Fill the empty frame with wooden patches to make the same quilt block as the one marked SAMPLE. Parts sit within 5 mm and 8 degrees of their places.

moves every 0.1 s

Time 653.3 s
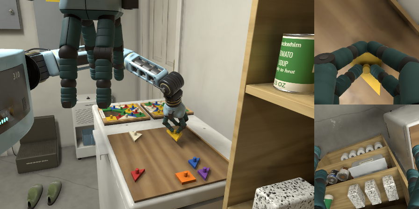C519 R482519326500600500497500600112t519434631i519566631m481566631r481434631e419489289 L523598469516591539592500462000t519507630i519494631m481488632r481512632e451529487

L472485532
L460489546
L451492557
L445496563t500499499i500503498
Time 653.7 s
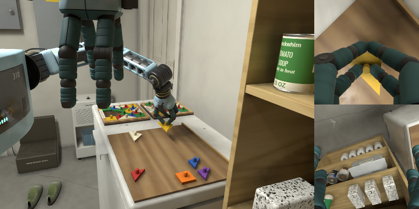C519 R482519326500600500497500600112t519434631i519566631m481566631r481434631e419489289 L512594481517591539592500461000t519507630i519494631m481488632r481512632e440527500

L443498565
L442499565
L441500565t500498500
L441500566
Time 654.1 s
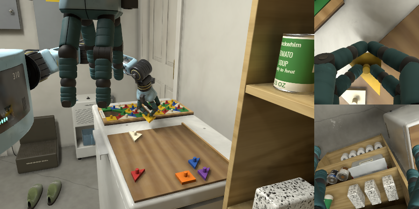C519 R482519326500600500497500600112t519434631i519566631m481566631r481434631e419489289 L493593502517591539592499461000t519508630i519494630m481488632r481512632e416532515

L441500566
L441500566t500498499
L441501566e424539500
L441504566e429539492
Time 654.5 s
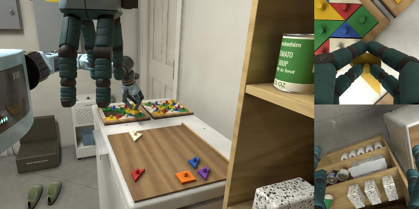C519 R482519327500600500497500600112t519434631i519566631m481566631r481434631e419489289 L474593522517591538592499461000t519507630i519494630m481488632r481512632e390544518

L442508565501499501500i500504499e436536486
L447512559
L454514551
L465514538
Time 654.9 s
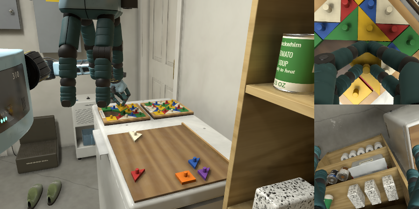C519 R482519327500600500497500600112t519434631i519566631m481566631r481434631e419489289 L457597541517591538592499462000t519507630i519494631m481488632r481512632e372553513

L475512526
L486508514
L492504507
hold
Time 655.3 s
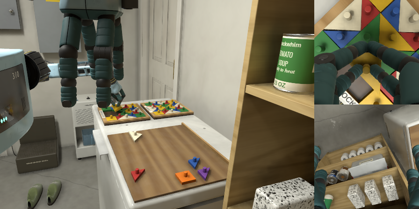C519 R482519327500600500497500600112t519434631i519566631m481566631r481434631e420489290 L451600547516591539592500462000t519507630i519494631m481488632r481512632e367555511

hold
hold
L499499499
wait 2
L500499498
hold
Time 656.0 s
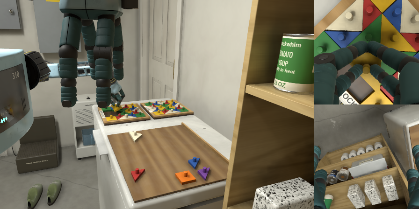C519 R482519327500600500497500600112t519434631i519566631m481566631r481434631e419489290 L451600548516591539593500462000t519507630i519494631m481488632r481512632e367555511

hold
hold
L498504499500499499500
L497509499e499505498
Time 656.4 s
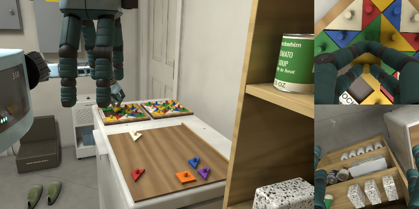C519 R482519327500600500497500600112t519434631i519566631m481566631r481434631e419489290 L451601547516591539593500462000t519507630i519494631m481488632r481512632e367555511

L497513499
L498513500500499500500
L499512500
L500510500
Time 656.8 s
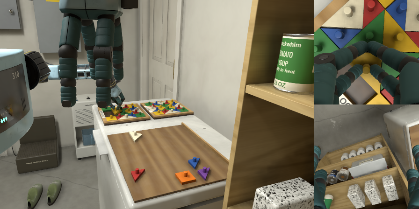C519 R482519327500600500497500600112t519434631i519566631m481566631r481434631e419489290 L450605548516591539593500463000t519507630i519494631m481488632r481512632e367556510

L501508499
L503506500
L503504500
L502503500
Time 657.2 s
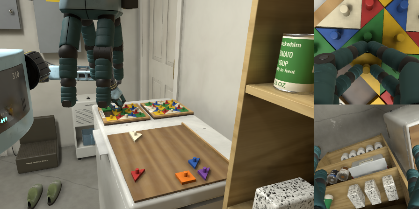C519 R482519327500600500497500600112t519434631i519566631m481566631r481434631e419489290 L451607548515591539593500463000t519507630i519494631m481488632r481512632e368555511

hold
hold
Li500503498
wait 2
Lt500500499i500501499m500506498r500495498
Lt500505501i500496501m500500499r500500499
Lt500510501i500489501m500495499r500506499
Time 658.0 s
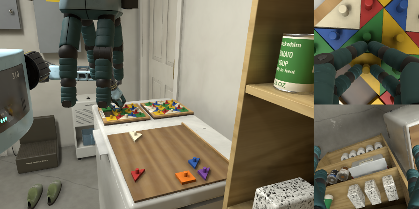C519 R482519327500600500497500600112t519434631i519566631m481566631r481434631e419489290 L452608548515591539593500463000t519509630i519493630m481487632r481512631e368555511

Lt500511501i500487501m500493500r500507500
Lm500493499r500507500
Lm500496500r500504500
hold
hold
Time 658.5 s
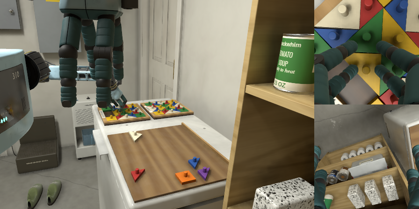C519 R482519327500600500497500600112t519434631i519566631m481566631r481434631e419489290 L452608548515591539593500463023t519520631i519480631m481480631r481520631e368555511

hold
L499498499
L499495499
L499489499
L500483498500501500500
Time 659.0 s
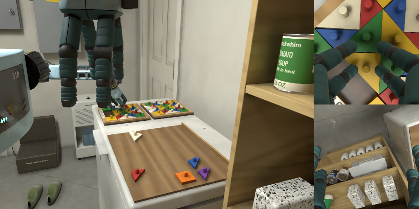C519 R482519327500600500497500600112t519434631i519566631m481566631r481434631e419489290 L452607548516591539593500463023t519520631i519480631m481480631r481520631e368555511

L503476494500503500500e502500501
L510472484500507500500e505500502
L520472470500513500500e511497505
L531476454500520500500e518492508
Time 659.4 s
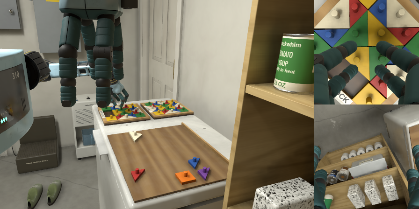C519 R482519327500600500497500600112t519434631i519566631m481566631r481434631e419489290 L456598542519591538589500455023t519520631i519480631m481480631r481520631e369555512

L542481439500527500500e526490510
L549487429500532500500e534485512
L552492423500534500500e542482512
L552497420500535500500
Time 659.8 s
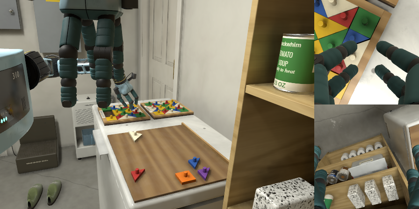C519 R482519327500600500497500600112t519434631i519566631m481566631r481434631e419489290 L473594520530591530569501428023t519520631i519480631m481480631r481520631e379550516

L552498420499535499500
L552499419499536499500
L552500419499536499500
L552500418499536500500
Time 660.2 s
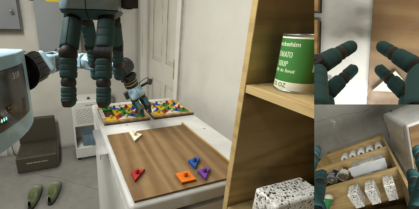C519 R482519327500600500497500600112t519434631i519566631m481566631r481434631e419489289 L491594496539591516536501407023t519520631i519480631m481480631r481520631e397540518

L552500419499536500500
L552499418499536499500
L552499418499536499500e568474469
L551499418499536499500e568479461
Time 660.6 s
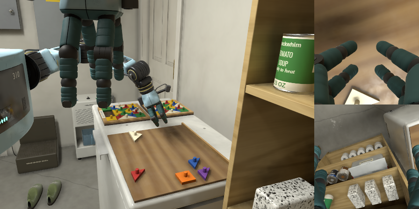C519 R482519326500600500497500600112t519434631i519566631m481566631r481434631e419489289 L509594470541591500497501400023t519520631i519480631m481480631r481520631e421530513

L551499419499535499500e565485455
L551501419499535499500e562494449
L551505419498535499500e559503443
L548509423498534499500
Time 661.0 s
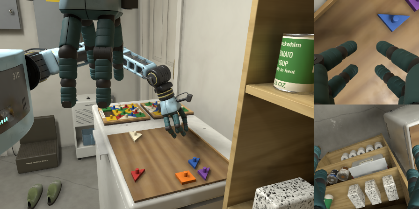C519 R482519326500600500497500600112t519434631i519566631m481566631r481434631e419489289 L527595445537591484460501408023t519520631i519480631m481480631r481520631e442527498

L542511431498530499500
L533512445499524498500
L523512461499517498500
L514510476499511498500
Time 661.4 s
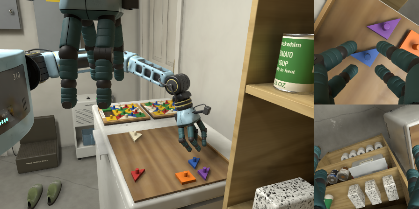C519 R482519326500600500497500600112t519434631i519566631m481566631r481434631e419489289 L537598429532591475439500421023t519520631i519480631m481480631r481520631e455532482

L507506488
hold
hold
hold
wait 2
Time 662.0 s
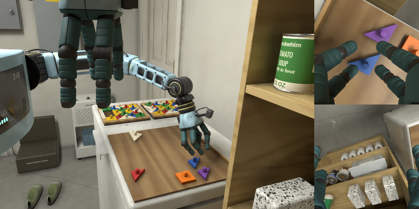C519 R482519326500600500497500600112t519434631i519566631m481566631r481434631e419489289 L539600426532591473435500424023t519520631i519480631m481480631r481520631e457534479

L499500501
L499500502
hold
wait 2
L498508502
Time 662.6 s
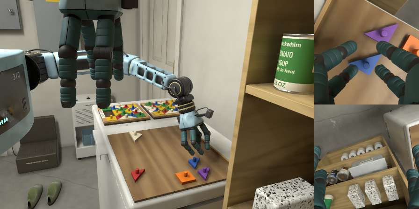C519 R482519326500600500497500600112t519434631i519566631m481566631r481434631e419489289 L540600426532591473435500424023t519520631i519480631m481480631r481520631e456534479

L498516502
L499521502
L499521501
L499515501
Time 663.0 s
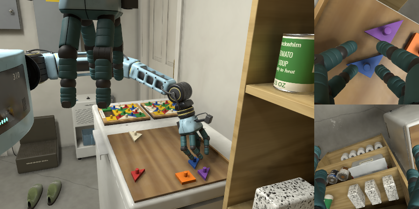C519 R482519326500600500497500600112t519434631i519566631m481566631r481434631e419489289 L540606426532591473435500424023t519520631i519480631m481480631r481520631e457537479

hold
hold
Lt500495500i500505500m500505500r500495500
hold
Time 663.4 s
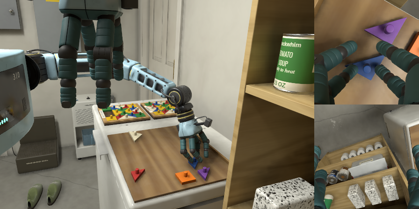C519 R482519326500600500497500600112t519434631i519566631m481566631r481434631e419489289 L539608427532591473435500424021t519519631i519481631m481481631r481519631e457538479

Lt500495500i500505500m500505500
Lt500495500i500505500m500505500r500495500
Lt500495500i500505500m500505500r500495500
Lt500495500i500505500m500505500r500495500
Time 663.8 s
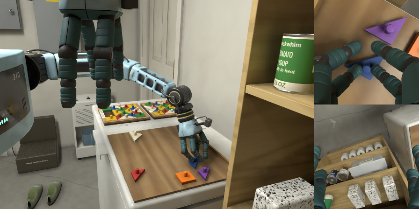C519 R482519326500600500497500600112t519434631i519566631m481566631r481434631e419489289 L539608427532591473435500424008t519512631i519487631m481487631r481513631e457538479

Lt500495500i500505500m500501500r500499500
Lt500495500i500505500r500501500
L499498500t500495500i500505500
L499492500t500498499i500503498m500505498r500495498
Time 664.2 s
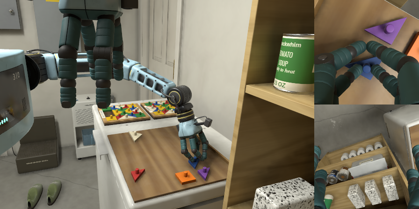C519 R482519326500600500497500600112t519434631i519566631m481566631r481434631e419489289 L539608427532591473435500424000t519506632i519492632m481487632r481514632e457538479

L499485500t500497498i500506497m500509497r500491497
L499479500t500498498i500504497m500507498r500493498
L498477500m500506498
L498483500
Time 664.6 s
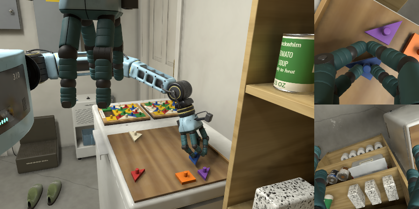C519 R482519326500600500497500600112t519434631i519566631m481566631r481434631e419489289 L539603426532591473435500424000t519506630i519493630m481488631r481512631e456536479

L499489500i500503499
L499496501
hold
hold
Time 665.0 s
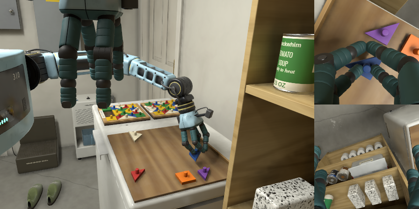C519 R482519326500600500497500600112t519434631i519566631m481566631r481434631e419489289 L539600427532591473435500424000t519506630i519493630m481488631r481512631e456535479

L496492504500497500500
L492485509500493500500
L483482522500483500500
L474484535500473500500
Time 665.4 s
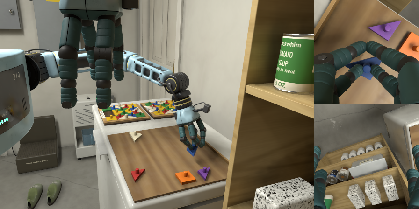C519 R482519326500600500497500600112t519434631i519566631m481566631r481434631e419489289 L538597429534591475441500419000t519506630i519493631m481488631r481512631e454532483

L462488551500460500500e470474541
L453492563500451500500e463475544
L446495570500445501500e458480544
L443498573499442501500
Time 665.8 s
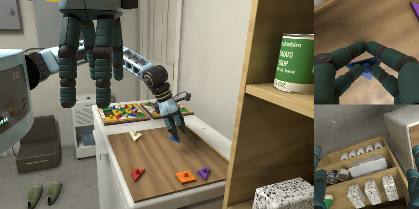C519 R482519326500600500497500600112t519434631i519566631m481566631r481434631e419489289 L522594450542591497493500400000t519506630i519493631m481488631r481512631e442524497

L442499573500441501500e458505539
L442500574500441500500
L441500574501441500500
L440500574501440500500
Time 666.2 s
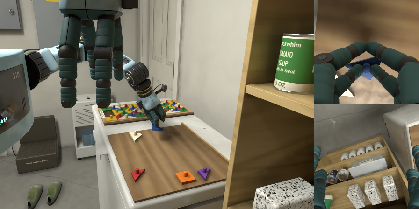C519 R482519326500600500497500600112t519434631i519566631m481566631r481434631e419489289 L502594474536591522555499416000t519506630i519493631m481488631r481512631e427526509

L439499573501440501500
L438499573501440501500
L437499572501440502500
L437500572501440502500
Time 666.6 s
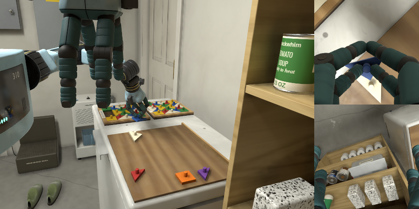C519 R482519326500600500497500600112t519434631i519566631m481566631r481434631e419489289 L482594497515591539594499467000t519506630i519493631m481488631r481512631e411533516

L437500571501440502500
L436500570501440502500
L436503569501441502500
L437507566502442502500
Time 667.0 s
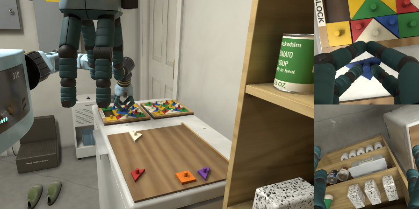C519 R482519327500600500497500600112t519434631i519566631m481566631r481434631e419489289 L461594518488591539595499531000t519506630i519493631m481488631r481512631e395541518

L443511560502447502500
L450513551501454502500
L463513538501465501500
L474511526501476501500e488500499
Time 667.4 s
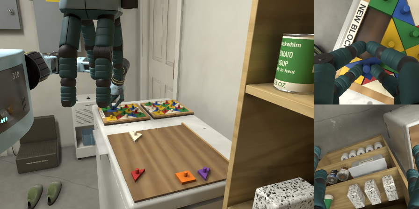C519 R482519327500600500497500600112t519434631i519566631m481566631r481434631e419489289 L446598532471591529572500569000t519506630i519493631m481488631r481512631e385546518

L484507514501486501500e495496500
hold
L496501502
hold
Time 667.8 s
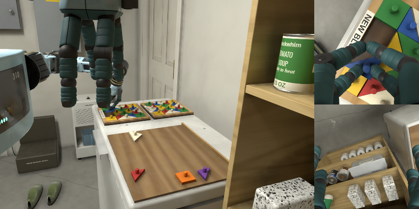C519 R482519327500600500497500600112t519434631i519566631m481566631r481434631e419489290 L442600536467591526563501578000t519506630i519493631m481488631r481512631e384545517

hold
hold
L500504499
L500510499
L500513499
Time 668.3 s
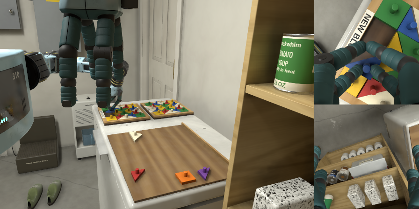C519 R482519327500600500497500600112t519434631i519566631m481566631r481434631e419489290 L442601536467591526563500578000t519506630i519493631m481488631r481512631e384545517

L500514499
L500512499
L499511499
L500508499
